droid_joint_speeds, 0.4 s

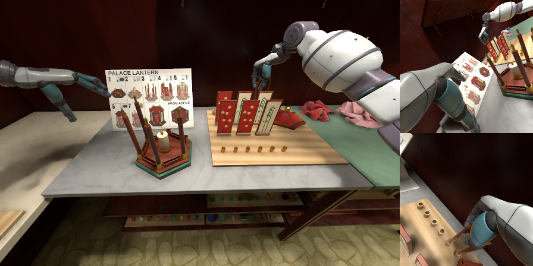R joints 119 42 -58 70 73 -76 2, 968 -328 184, -1 0 -100, 94 34 -1, 7, tips 21 38 153, 23 77 155, 8 54 93. L joints 111 82 -61 106 115 -50 -28, 725 395 206, 25 -24 -94, -66 66 -35, 119, tips 22 14 152, 30 -130 154, 6 -130 154. Torso joints 273. Base. Head -1 39. Camera 266 -2 433, 78 -2 -63, -2 -100 0

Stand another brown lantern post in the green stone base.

[-0.01, 0.00, 0.00, -0.01, 0.00, 0.01, 0.00, 1.00, 0.004, 0.013, -0.004, 0.004, -0.017, -0.004, -0.001, 0.000, -0.003, 0.00, 0.00, 0.00, 0.00, 0.00, 0.00, 0.00, 0.00, 0.000, 0.000, 0.000, 0.000, 0.000, 0.000, 0.000, 0.000, 0.000, 0.000, 0.000, 0.000, 0.000, 0.00, 0.00]
